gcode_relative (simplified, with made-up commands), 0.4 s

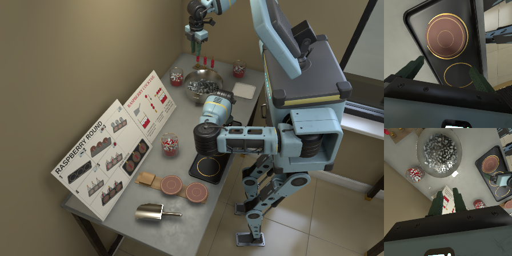R 420 -333 1187, 0 1 -100, -70 71 1, 24. L 280 -72 914, 1 0 -100, -62 78 0, 110. Base. Camera 377 900 1970, 3 -68 -74, -100 -6 1

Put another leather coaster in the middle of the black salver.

T2 G91 G1 X51.3 Y75.2 Z11.4 A0.2 B0.3 C-3.2 S110.0
